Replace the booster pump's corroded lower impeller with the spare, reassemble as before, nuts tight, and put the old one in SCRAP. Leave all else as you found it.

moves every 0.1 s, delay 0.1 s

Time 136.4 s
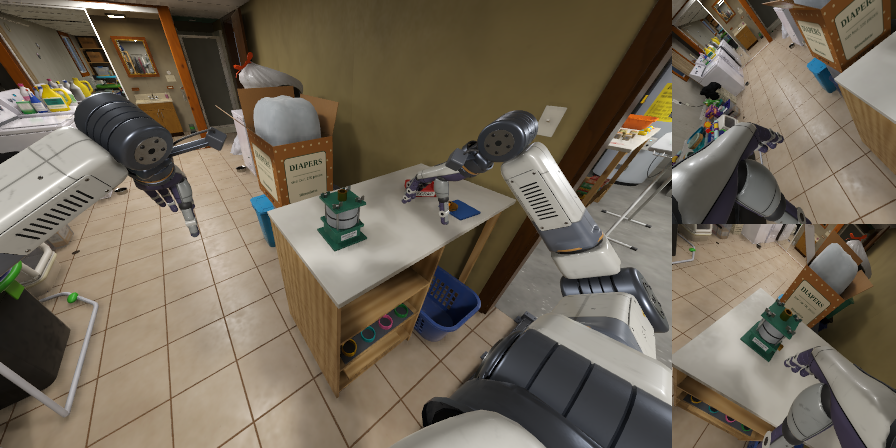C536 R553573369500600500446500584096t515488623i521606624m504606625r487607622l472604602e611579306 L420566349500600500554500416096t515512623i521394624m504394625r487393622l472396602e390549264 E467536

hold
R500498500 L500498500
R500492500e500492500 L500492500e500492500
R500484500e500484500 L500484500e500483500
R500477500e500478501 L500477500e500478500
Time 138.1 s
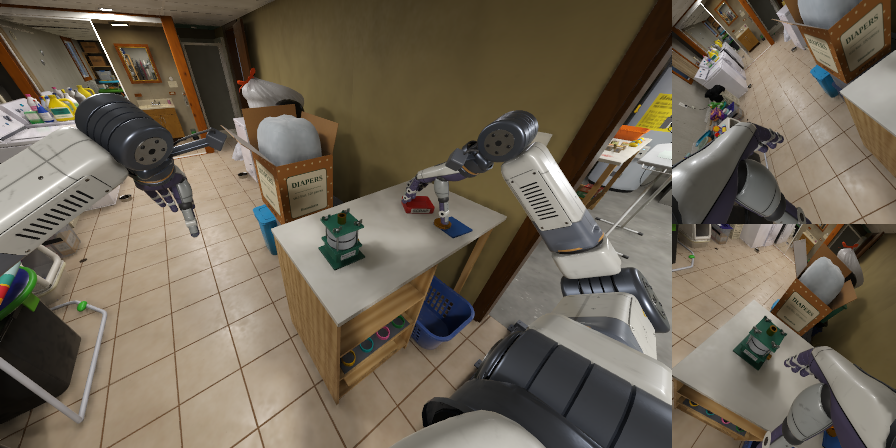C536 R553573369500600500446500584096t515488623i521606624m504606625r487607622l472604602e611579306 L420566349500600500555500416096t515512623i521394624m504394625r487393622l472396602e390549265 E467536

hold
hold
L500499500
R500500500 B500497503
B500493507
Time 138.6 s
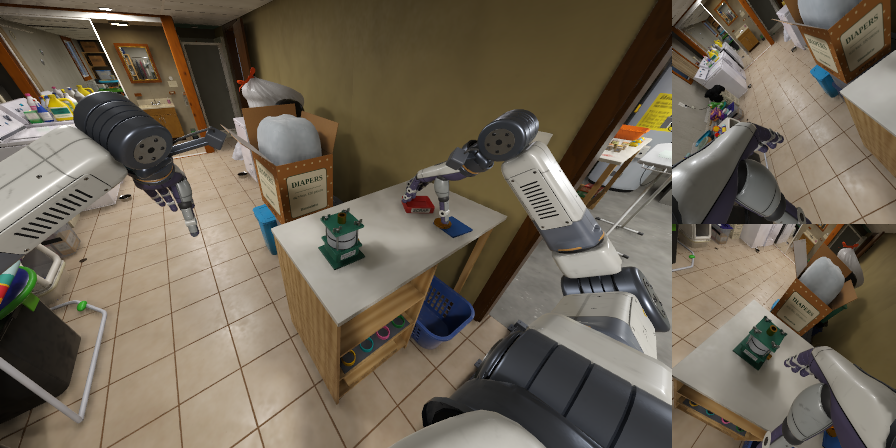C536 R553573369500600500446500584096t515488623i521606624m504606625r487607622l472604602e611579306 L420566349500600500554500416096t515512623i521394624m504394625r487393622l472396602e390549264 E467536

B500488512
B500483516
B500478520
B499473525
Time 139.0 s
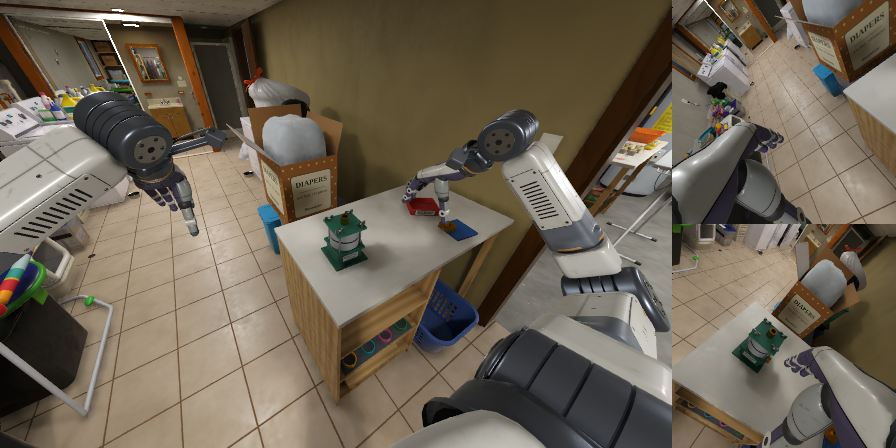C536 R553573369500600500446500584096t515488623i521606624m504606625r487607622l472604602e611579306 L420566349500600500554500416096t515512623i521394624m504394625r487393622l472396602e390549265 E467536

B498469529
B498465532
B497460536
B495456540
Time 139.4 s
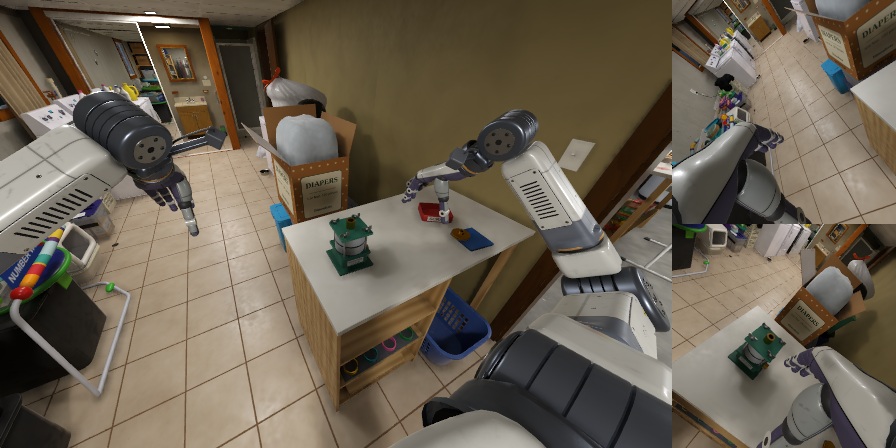C536 R553573369500600500446500584096t515488623i521606624m504606625r487607622l472604602e611578306 L420566349500600500554500416096t515512623i521394624m504394625r487393622l472396602e390549265 E467536

B493452543
B491448545
B488444548
B485441551
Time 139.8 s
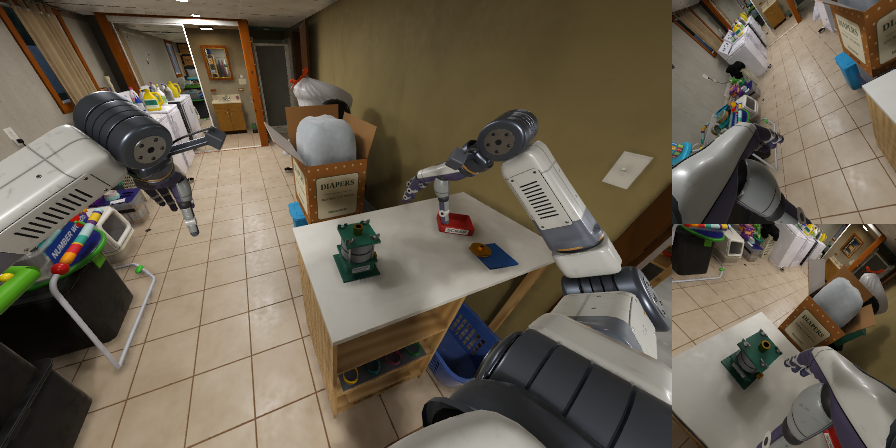C536 R553573369500600500446500584096t515488623i521606624m504606625r487607622l472604602e611578306 L420566349500600500554500416096t515512623i521394624m504394625r487393622l472396602e390549264 E467536

B482439553
B479437555
B476436557
B472437556
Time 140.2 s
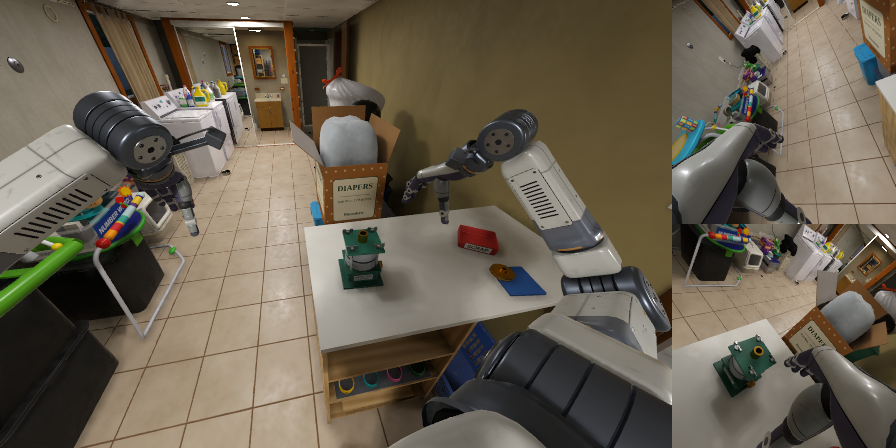C536 R553573369500600500446500584096t515488623i521606624m504606625r487607622l472604602e611578306 L420566349500600500554500416096t515512623i521394624m504394625r487393622l472396602e390549264 E467536

B468435558
B466436558
B463438558
B460440558
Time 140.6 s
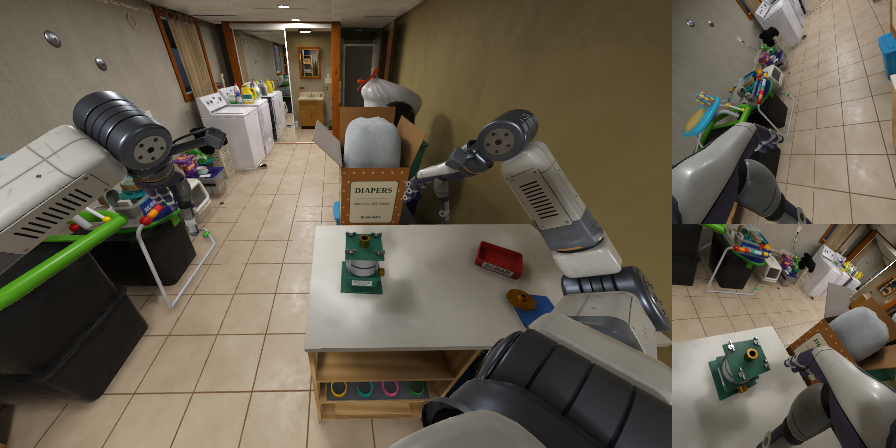C536 R553573369500600500446500584096t515488623i521606624m504606625r487607622l472604602e611578306 L420566349500600500554500416096t515512623i521394624m504394625r487393622l472396602e390549265 E467536

B458442558
B456446556
B455450555
B455453553
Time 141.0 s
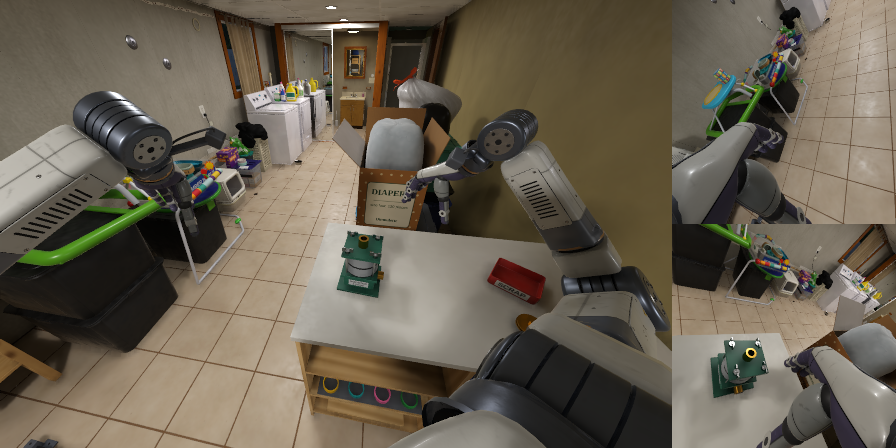C536 R553573369500600500446500584096t515488623i521606624m504606625r487607622l472604602e611578306 L420566349500600500554500416096t515512623i521394624m504394625r487393622l472396602e390549264 E467536

B455457552
B455461550
B457465547
B459468545
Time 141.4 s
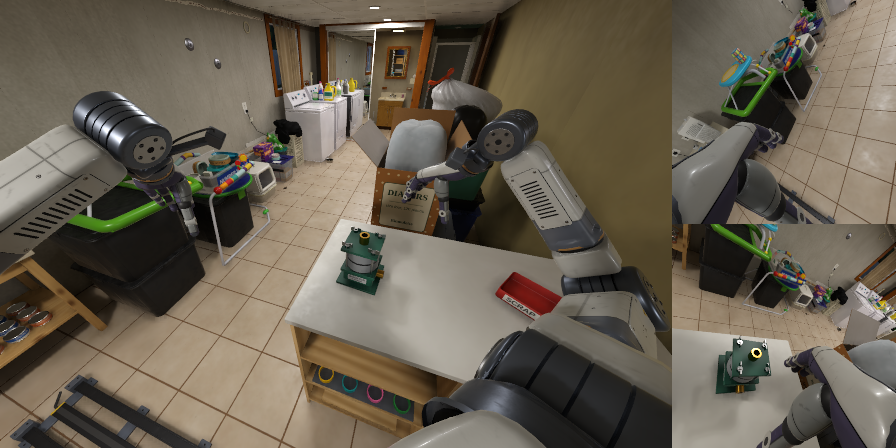C536 R553573369500600500446500584096t515488623i521606624m504606625r487607622l472604602e611578306 L420565349500600500554500416096t515512623i521394624m504394625r487393622l472396602e389549264 E467536

B461473542
B464477538
B467480535
B471484530
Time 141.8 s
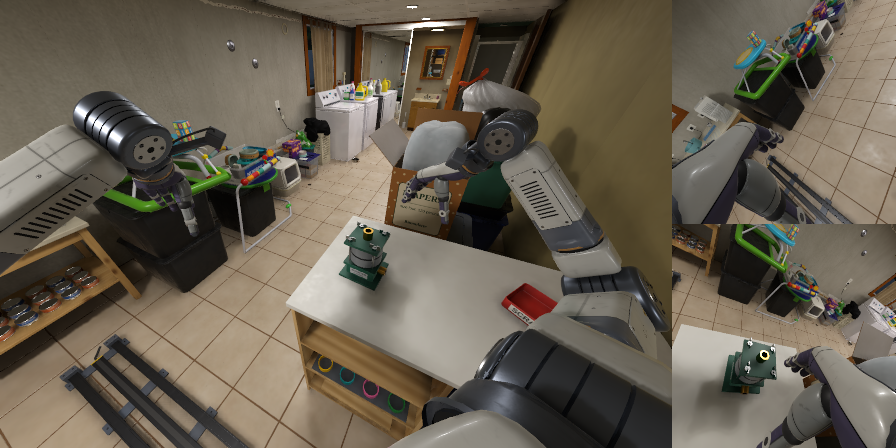C536 R553573369500600500446500584096t515488623i521606624m504606625r487607622l472604602e611578306 L420565349500600500554500416096t515512623i521394624m504394625r487393622l472396602e389549265 E467536

B475486526
B478489523
B482492519
B486494514
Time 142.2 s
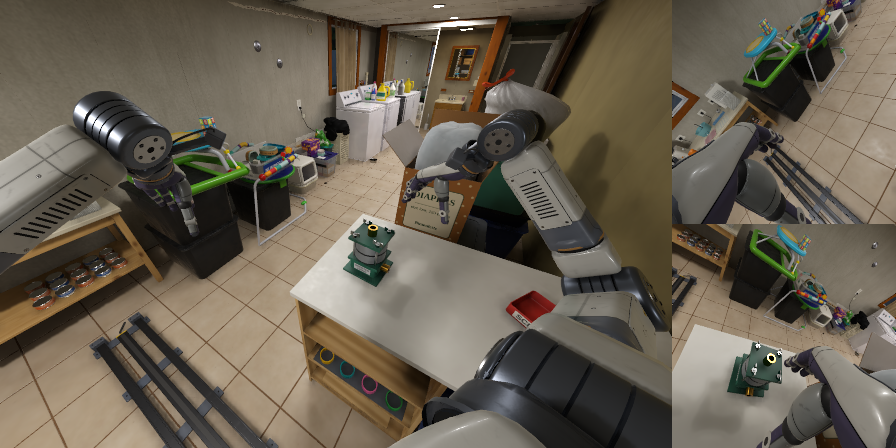C536 R553573369500600500446500584096t515488623i521606624m504606625r487607622l472604602e611578306 L420565349500600500554500416096t515512623i521394624m504394625r487393622l472396602e389549264 E467536

B490496509
B495497505
hold
hold
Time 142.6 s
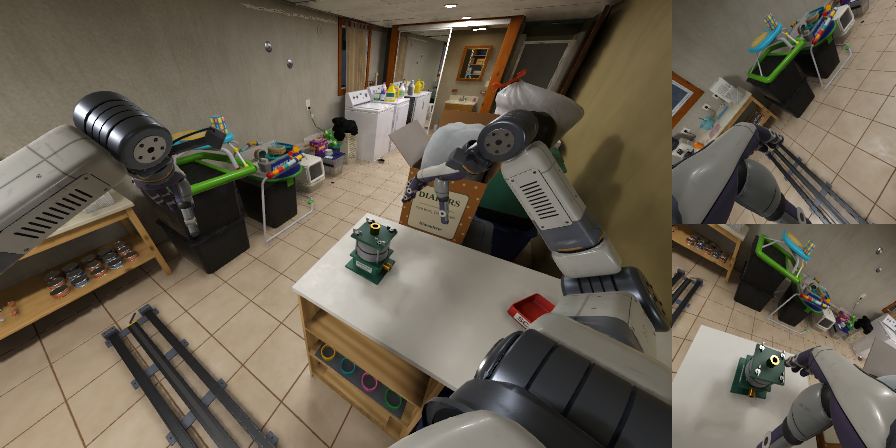C536 R553573369500600500446500584096t515488623i521606624m504606625r487607622l472604602e611579307 L420565350500600500554500416096t515512623i521394624m504394625r487393622l472396602e390549265 E467536

hold
hold
hold
hold
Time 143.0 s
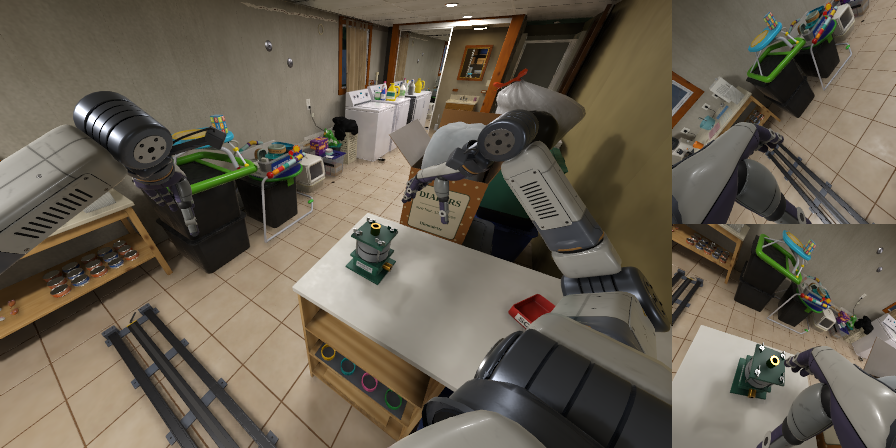C536 R553573369500600500446500584096t515488623i521606624m504606625r487607622l472604602e611579306 L420566349500600500554500416096t515512623i521394624m504394625r487393622l472396602e390549264 E467536

hold
hold
hold
hold
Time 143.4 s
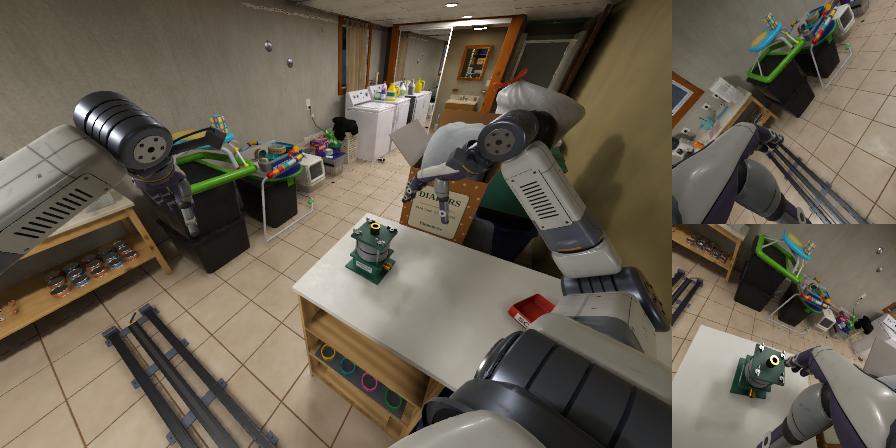C536 R553573369500600500446500584096t515488623i521606624m504606625r487607622l472604602e611578306 L420566349500600500554500416096t515512623i521394624m504394625r487393622l472396602e390549264 E467536

E499501
E483506
E456517
E427527
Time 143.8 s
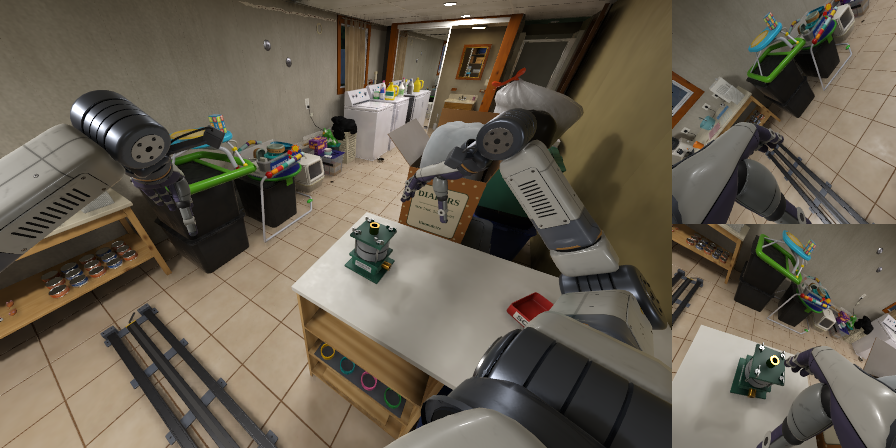C537 R551573370500600500444500583096t515488623i521606624m504606625r487607622l472604602e610578308 L418565348500600500556500417096t515512623i521394624m504394625r487393622l472396602e389549263 E466537

E413533
E420530
E447520
hold
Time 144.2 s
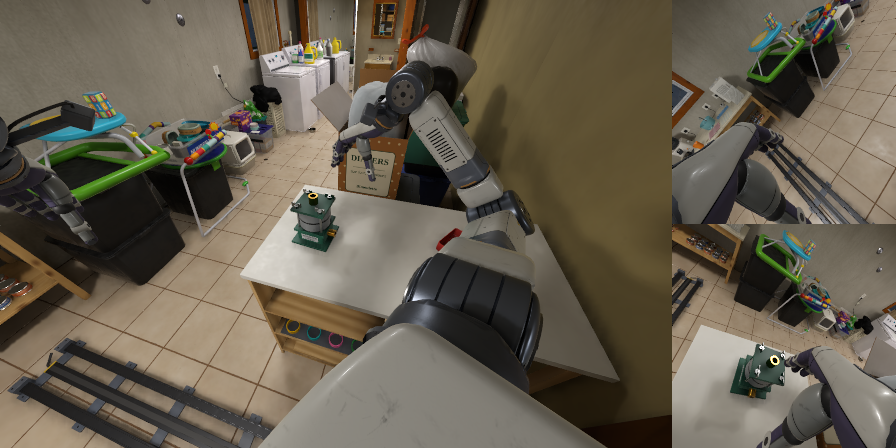C544 R502570381500600500421500561096t515488623i521606624m504606625r487607622l472604602e578576342 L383563318500600500580500440096t515512623i521394624m504394625r487393622l472396602e384546228 E447544

hold
hold
hold
hold
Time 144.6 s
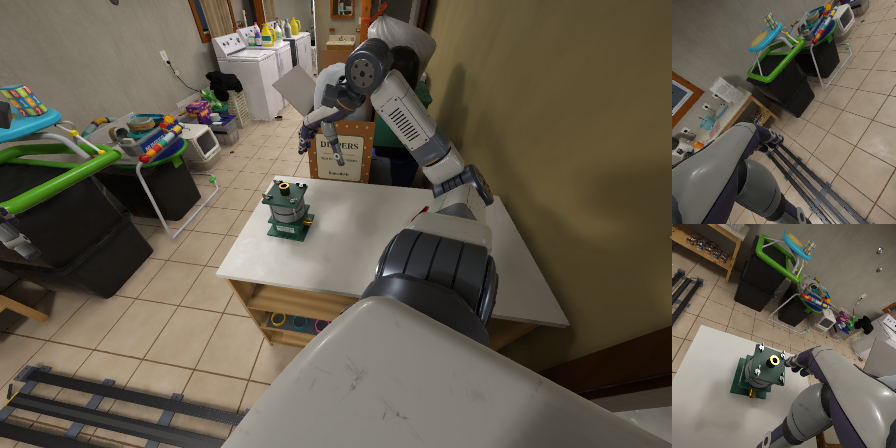C546 R488570381500600500415500553096t515488623i521606624m504606625r487607622l472604602e567575349 L376562307500600500585500447096t515512623i521394624m504394625r487393622l472396602e385545217 E442546

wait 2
Rt518509502i501507497m500503500r500501500
Rt548539497i502520490m500516497r499508497l499502499
Rt558569479i504529482m500529491r498521491l496506496
Rt535586459i505530476m500536482r497525486l492512490
Rt496576457m501528481r496525482l491514488
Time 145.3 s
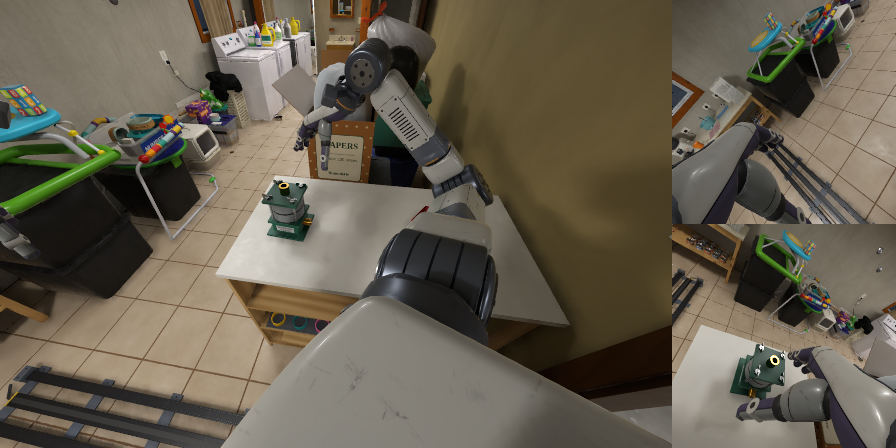C546 R488570381500600500415500553085t565525619i523624615m504624622r486617618l470607601e567575349 L376562307500600500585500447096t515512623i521394624m504394625r487393622l472396602e385545217 E442546

Rt480546472m501514489r497516487l492513487
Rt484519489i500503496m500505495r499506495l496505495
Rt492503500i497493507m499494505r500498501l498502497
Rt495489508i491463523m499456521r501476515l500492507
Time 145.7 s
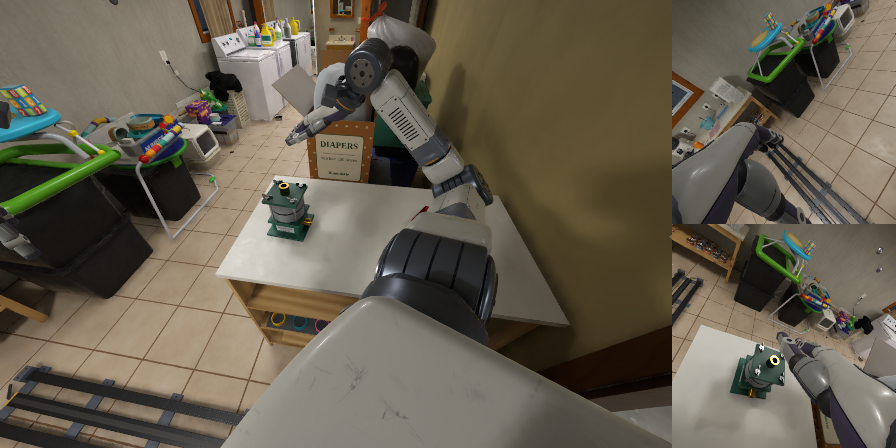C546 R488570381500600500415500553031t562600577i526640601m505651604r483642601l461621588e567575349 L376562307500600500585500447096t515512623i521394624m504394625r487393622l472396602e385545217 E442546

Rt489474512i492431525m500410506r504426512l506458517
Rt479462507i496423513m502408467r506407476l514426498
Rt469457497i499450501m503445450r506433450l515433465
Ri499479497r502476456l504464459
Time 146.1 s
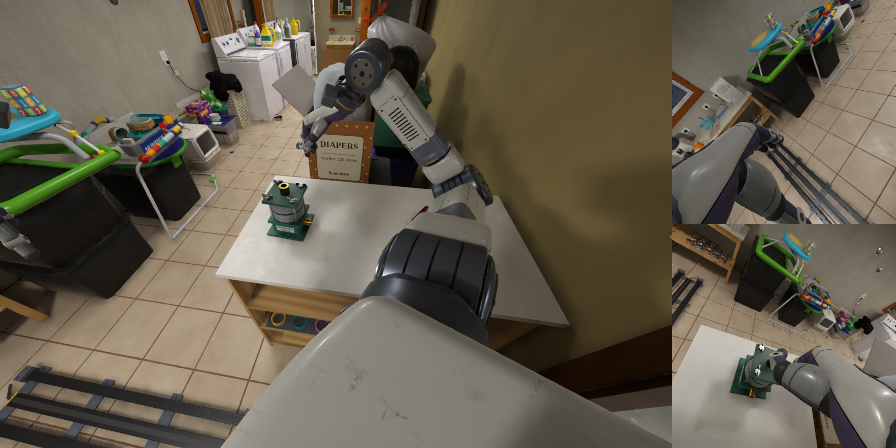C546 R488570381500600500415500553000t547576588i517574629m504560609r487564611l473574604e567575349 L376562307500600500585500447096t515512623i521394624m504394625r487393622l472396602e385545217 E442546

Rt487485495i500496499r501497482l505493476
Rt495496497i500498499m500499497r500500494l503500494
R499502502t497498497i500497499l501501496
R497510512500497503500t497498498i500496499
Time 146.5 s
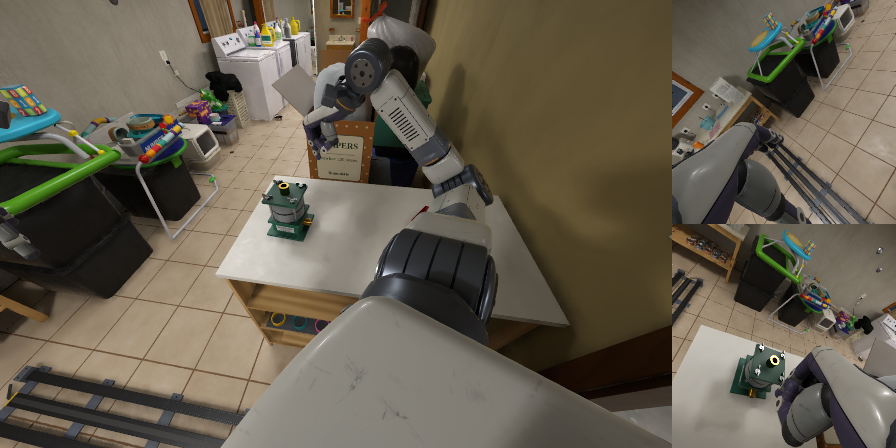C546 R488570381500600500415500553000t524546583i517552626m506544575r490540567l477538563e567575349 L376562307500600500585500447096t515512623i521394624m504394625r487393622l472396602e385545217 E442546

R495520523501494506500t499499498
R492529533501492509500t499500499
R491534540501491510500
R490536543502490511500
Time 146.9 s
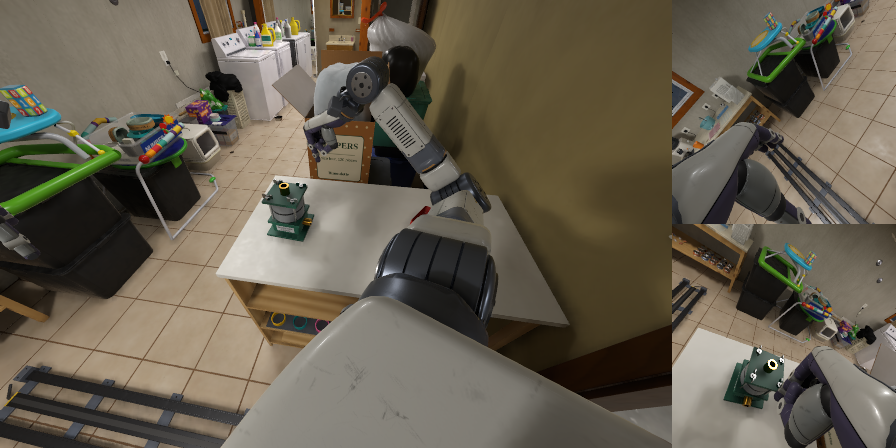C546 R486577390492600500412493547000t521544580i517548625m506543575r490540566l477539560e567580347 L376562307500600500585500447096t515512623i521394624m504394625r487393622l472396602e385545218 E442546

R490536542502490511500
R490536541502490511500
R490536542502490512500
R491531537502491510500
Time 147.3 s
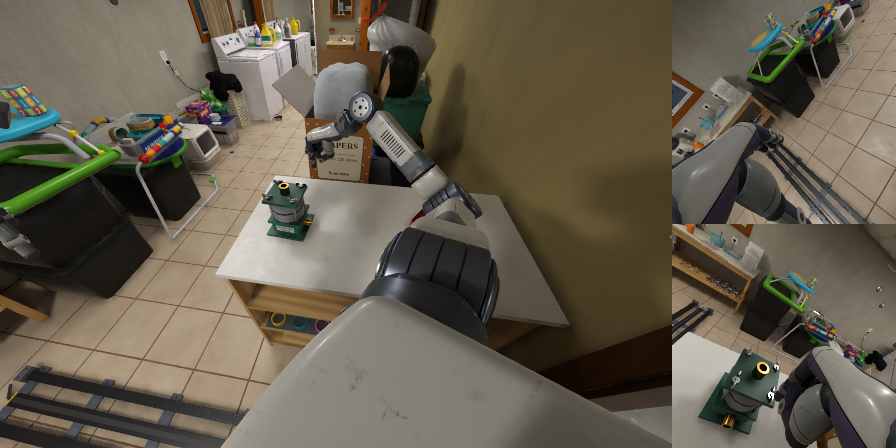C546 R481593408477597499408479533000t521544580i517548625m506543575r490540566l477539560e563585347 L376562307500600500585500447096t515512623i521394624m504394625r487393622l472396602e385545217 E442546

R492525530502493508500
R495514517
R498504505501499502500
hold
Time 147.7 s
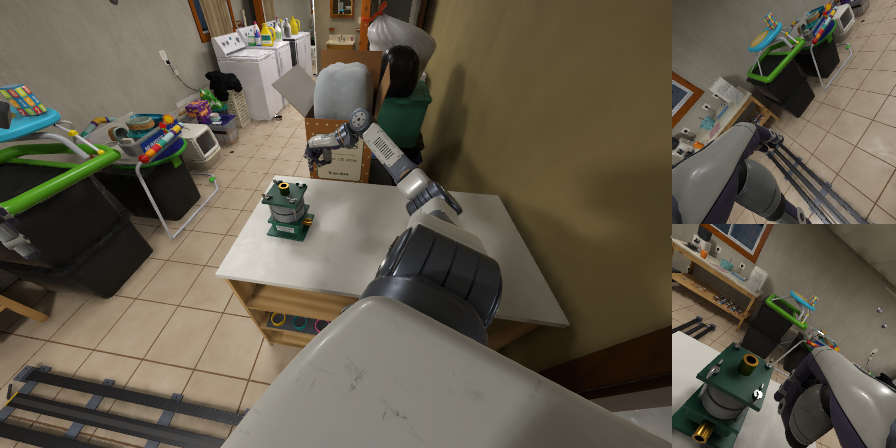C546 R477603420466594498408468523000t521544580i517548625m506543575r490540566l477539560e555587350 L376562307500600500585500447096t515512623i521394624m504394625r487393622l472396602e385545217 E442546

hold
hold
hold
R500501501
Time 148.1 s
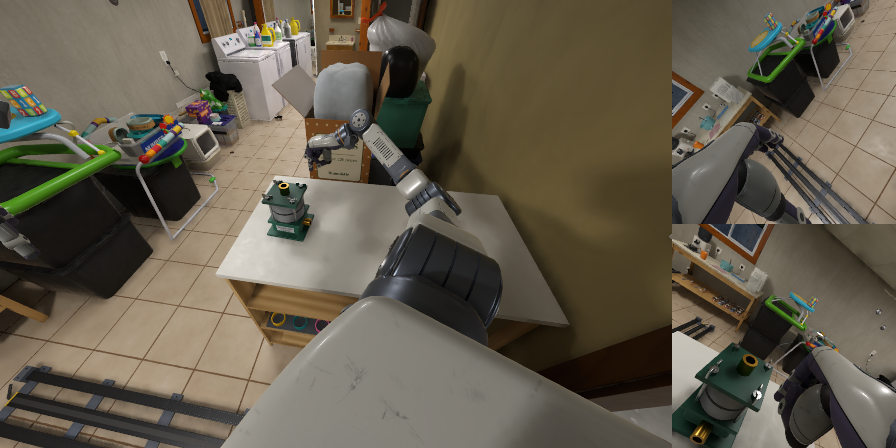C546 R477603420466594499408467522000t521544580i517548625m506543575r490540566l477539560e555588350 L376562307500600500585500447096t515512623i521394624m504394625r487393622l472396602e384545218 E442546

hold
hold
hold
hold
Re495505500
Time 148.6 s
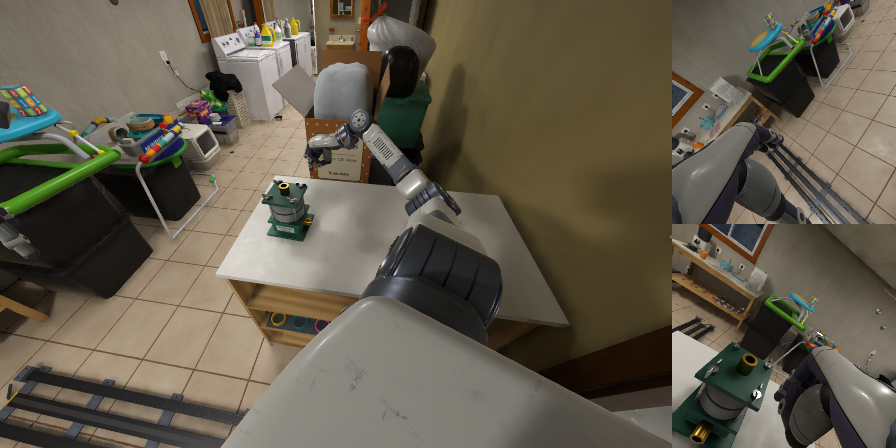C546 R477603420466594499408467522000t521544580i517548625m506543575r490540566l477539560e555588350 L376562307500600500585500447096t515512623i521394624m504394625r487393622l472396602e385545217 E442546

Re485515498
Re476523497
Re470524497
R500500501e468521497
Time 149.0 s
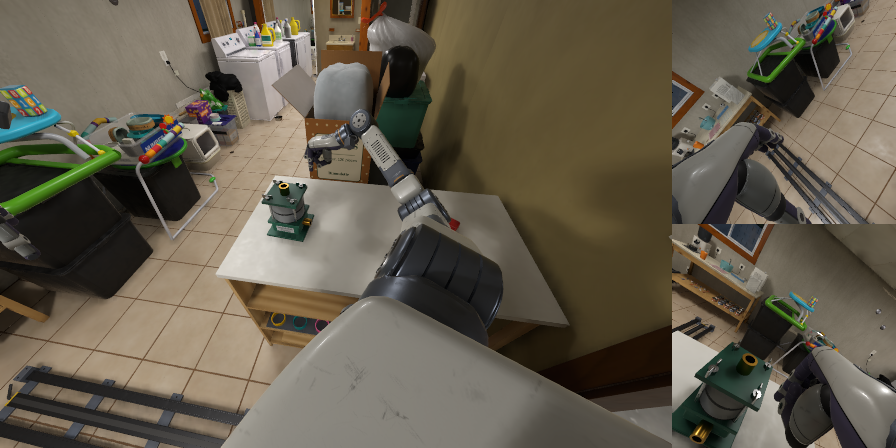C546 R477603420465594499408467522000t521544580i517548625m506543575r490540566l477539560e549593350 L376562307500600500585500447096t515512623i521394624m504394625r487393622l472396602e384545217 E442546

Re467517497
Re471513498
hold
hold
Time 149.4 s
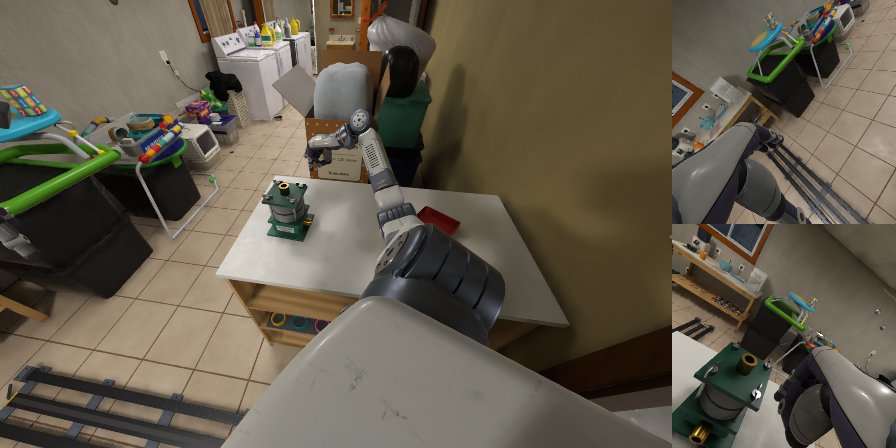C546 R477603420465594499408466522000t521544580i517548625m506543575r490540566l477539560e536601348 L376562307500600500585500447096t515512623i521394624m504394625r487393622l472396602e385545217 E442546

hold
R493506494
R484513489500501500500
R480518486
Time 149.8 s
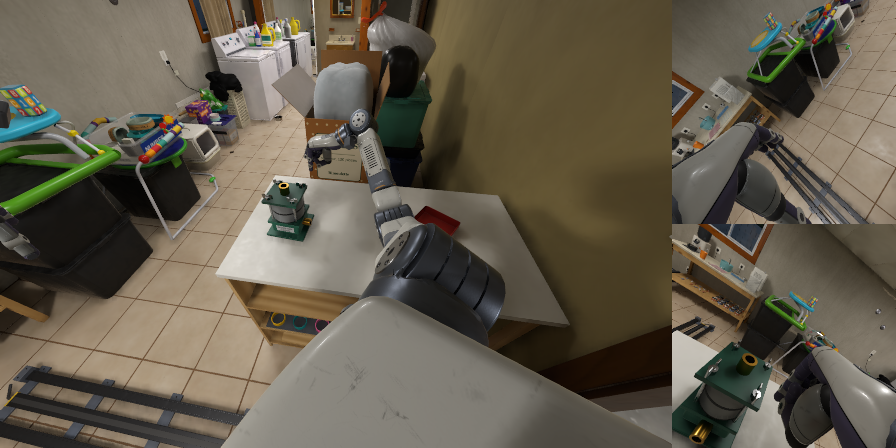C546 R476604419466594499408467522000t521544580i517548625m506543575r490540566l477539560e535602348 L376562307500600500585500447096t515512623i521394624m504394625r487393622l472396602e384545217 E442546

R481519487500501500500
R487518491
R494518495
R499517499
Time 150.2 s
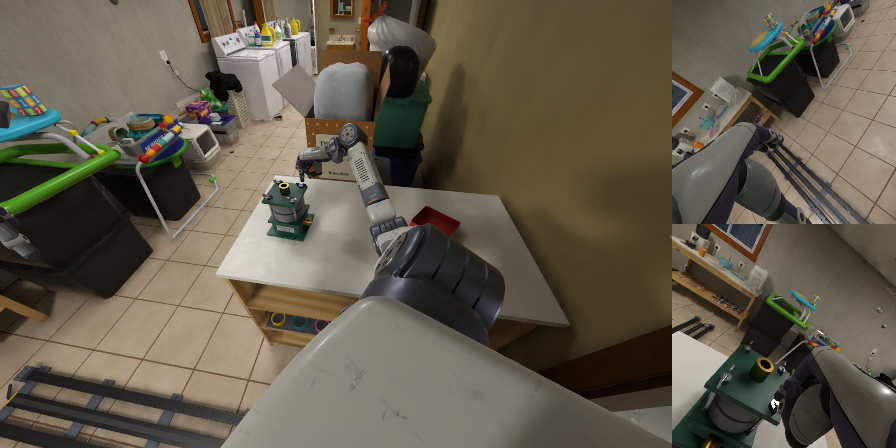C546 R469612414466594499409467524000t521544580i517548625m506543575r490540566l477539560e533608343 L376562307500600500585500447096t515512623i521394624m504394625r487393622l472396602e385545218 E442546

R501516501
R507510508
R511503515
R507499520
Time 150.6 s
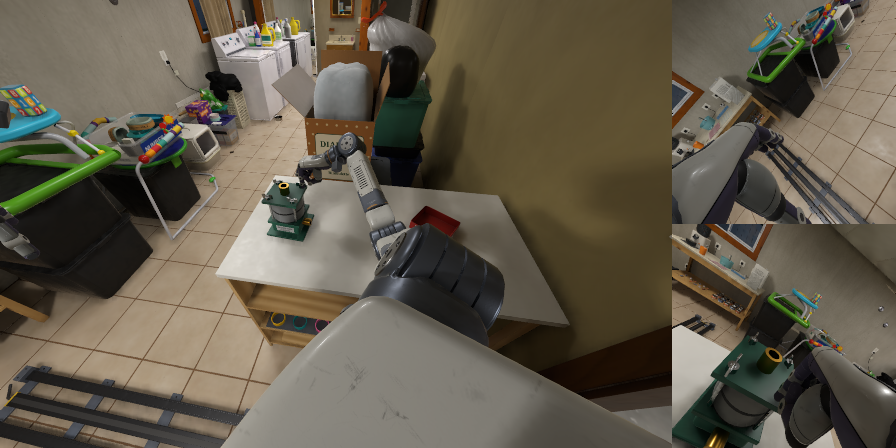C546 R470618415466594499409467524000t521544580i517548625m506543575r490540566l477539560e533610342 L376562307500600500585500447096t515512623i521394624m504394625r487393622l472396602e385545217 E442546

R498499522
R487499518
R479500509
R478500496i499504501
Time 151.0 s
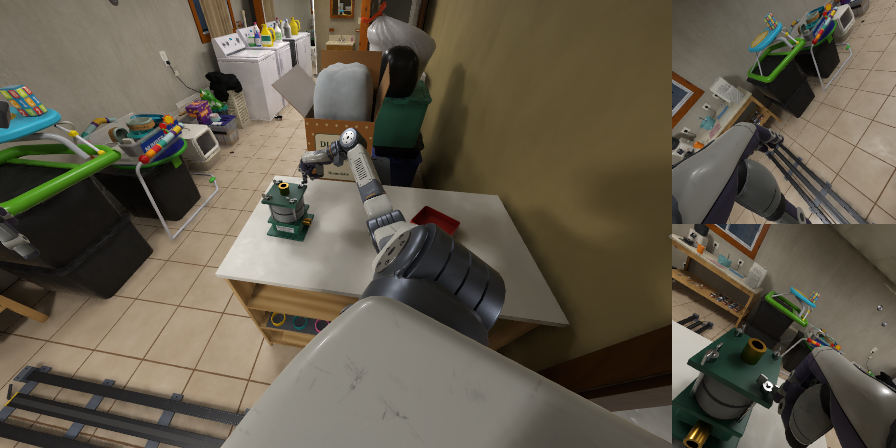C546 R469618423465594499409467524000t521544580i518545624m506543575r490540566l477539560e530604347 L375562307500600500585500447096t515512623i521394624m504394625r487393622l472396602e384545217 E442546

R482500486
R491500479i499505502
R501500477i499505502
R512500481499500500500i499504501
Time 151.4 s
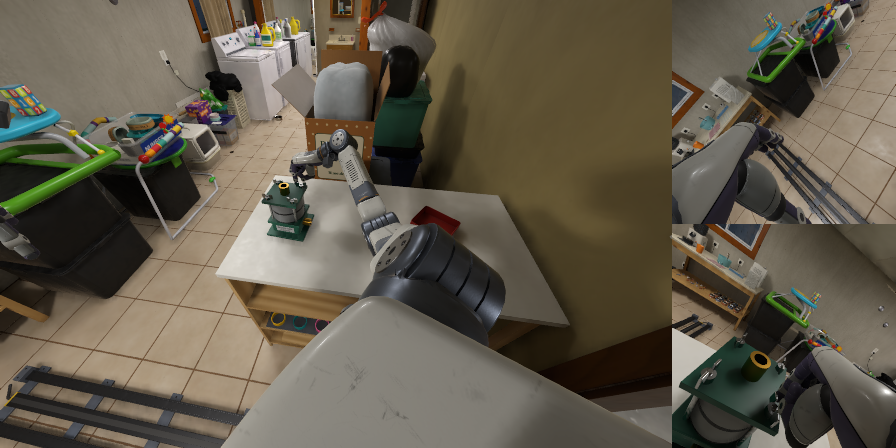C546 R463618419466594499409467524000t521544580i517548625m506543575r490540566l477539560e528607345 L376562307500600500585500447096t515512623i521394624m504394625r487393622l472396602e385545217 E442546

R519500489i500501500
R521500502i500497499
R519500513
R512500520i501497499
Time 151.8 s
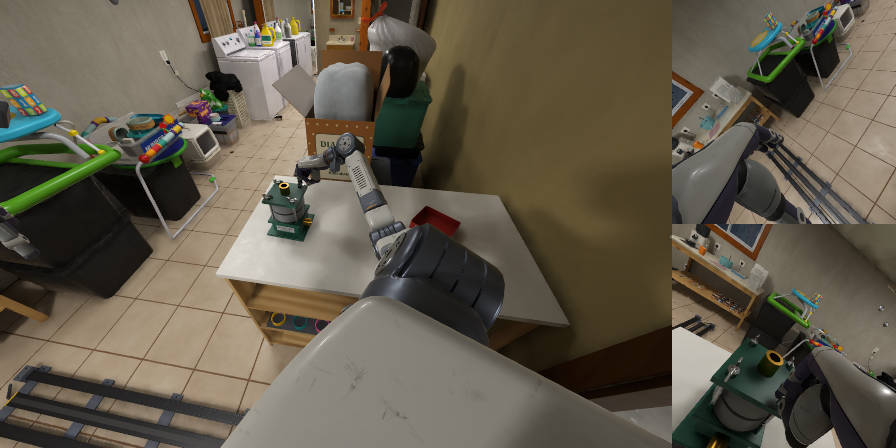C546 R469617415466594499409467524000t521544580i517552626m506543575r490540566l477539560e534610342 L376562307500600500585500447096t515512623i521394624m504394625r487393622l472396602e385545218 E442546

R503500525i500498499
R490500522i500501500
R481500513i500502501
R478500500i499505502
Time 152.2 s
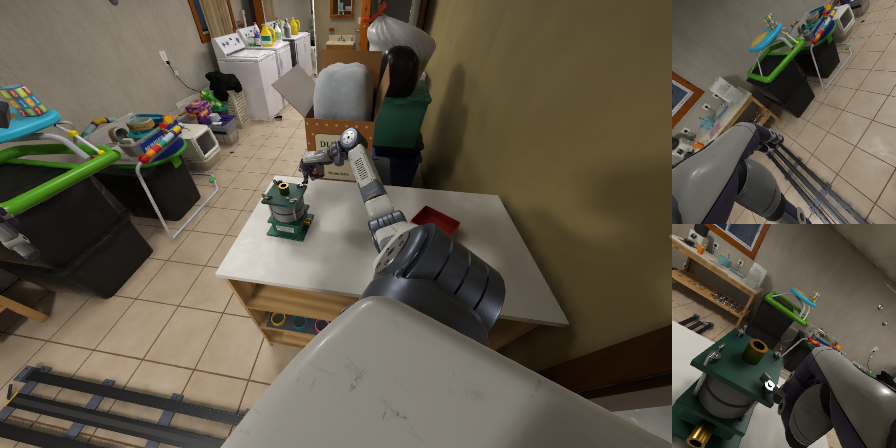C546 R470617422466594498409467524000t521544580i518544623m506543575r490540566l477539560e531604347 L376562307500600500585500447096t515512623i521394624m504394625r487393622l472396602e384545217 E442546

R480499489i499503501
R488500481i499504501e497514488
R497500477i499504501
R508500479
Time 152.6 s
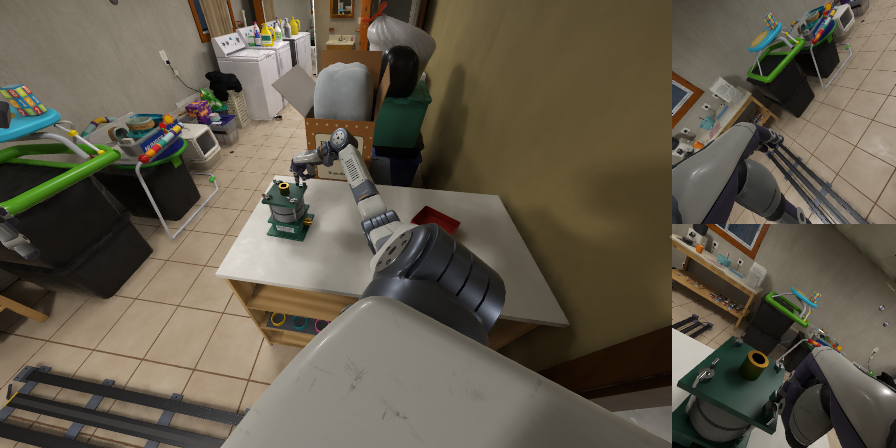C546 R463617420466594499409467524000t521544580i518546624m506543575r490540566l477539560e528606345 L376562307500600500585500447096t515512623i521394624m504394625r487393622l472396602e385545217 E442546

R517500485i499504501
R522500497i499504501
R521500509500500500500
R514500519
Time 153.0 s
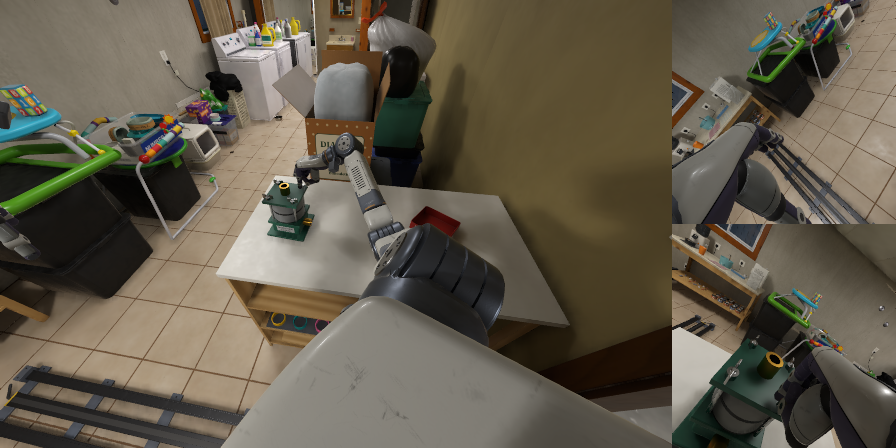C546 R468617414466594499409467524000t521544580i517550625m506543575r490540566l477539560e533610342 L376562307500600500585500447096t515512623i521394624m504394625r487393622l472396602e385545218 E442546

R506500524
R494499522i499502501
R484499516
R478500504i499504501
